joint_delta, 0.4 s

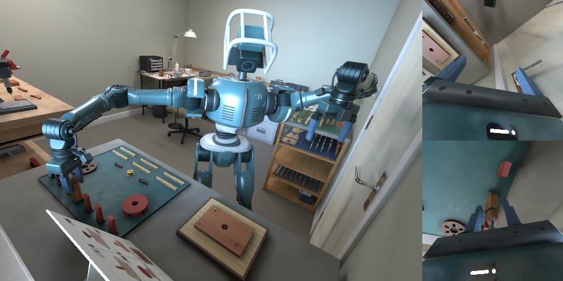R joints 77 87 -82 75 -90 86 -90, 376 -619 86, 0 0 -100, 98 -20 0, 44. L joints 133 49 -106 105 -59 100 -125, 399 219 320, 0 0 -100, 0 100 0, 110. Torso joints 368. Base. Camera 943 -261 575, -88 15 -46, 11 99 10

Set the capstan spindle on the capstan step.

R500501500501500500501457
